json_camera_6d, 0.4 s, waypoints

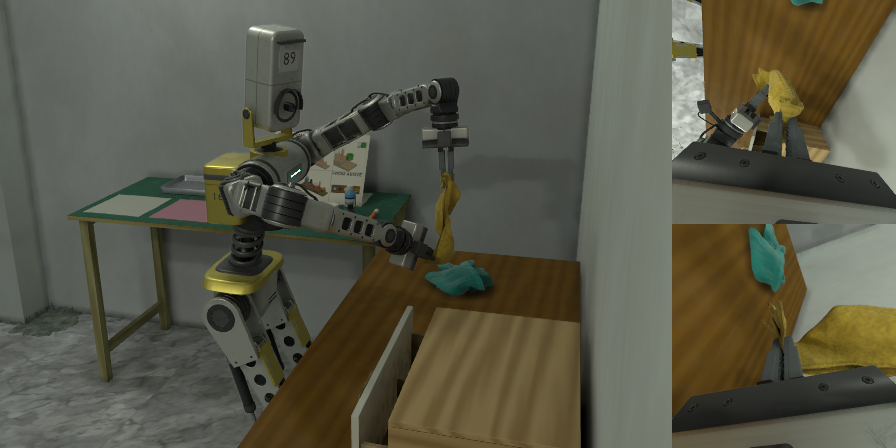R 240 78 1887, 66 27 70, 34 -94 5, 3. L 276 -120 1848, 7 97 22, 97 -2 -23, 7. Base. Camera 1679, -2 -95 -32
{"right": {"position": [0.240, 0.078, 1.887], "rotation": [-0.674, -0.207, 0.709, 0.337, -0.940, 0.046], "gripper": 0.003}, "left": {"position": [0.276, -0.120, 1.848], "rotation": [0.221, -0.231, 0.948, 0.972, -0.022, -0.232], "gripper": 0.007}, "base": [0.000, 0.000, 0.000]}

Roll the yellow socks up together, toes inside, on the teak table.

{"right": {"position": [0.240, 0.079, 1.887], "rotation": [-0.284, -0.776, 0.563, 0.699, -0.569, -0.432], "gripper": 0.000}, "left": {"position": [0.283, -0.103, 1.846], "rotation": [0.336, -0.154, 0.929, 0.942, 0.049, -0.332], "gripper": 0.005}, "base": [0.000, 0.000, 0.000]}
